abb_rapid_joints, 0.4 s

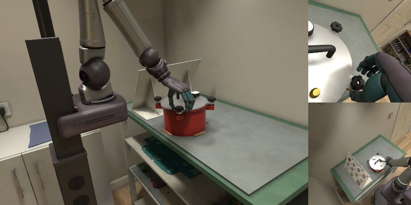R joints 63 10 42 144 74 -23 -54, 342 -160 157, 0 -1 -100, 65 -76 1, 46, tips 15 16 125, 21 77 125, 4 77 125, -13 78 122, -28 80 109. Torso joints 769. Base. Camera -138 -818 471, 45 83 -33, 86 -50 -8
MoveAbsJ [63.2,9.8,42.0,144.0,74.3,-22.8,-54.2], vmax, fine, tool0;
g_MoveTo 46.2;
Set_thumb [14.7,16.2,124.5];
Set_index [21.0,77.5,125.2];
Set_middle [3.9,77.5,125.3];
Set_ring [-12.7,77.6,121.6];
Set_little [-27.5,80.0,109.5];
Set_torso [768.6];
Set_base [0.0,0.0,0.0];

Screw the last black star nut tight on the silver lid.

MoveAbsJ [94.3,13.9,60.2,144.0,19.7,-7.2,-36.4], vmax, fine, tool0;
Set_thumb [14.4,16.3,124.7];
Set_index [21.2,78.4,124.9];
Set_middle [4.0,77.7,125.4];
Set_ring [-12.7,77.7,121.6];
Set_little [-27.5,80.1,109.5];
Set_base [0.1,0.1,0.0];
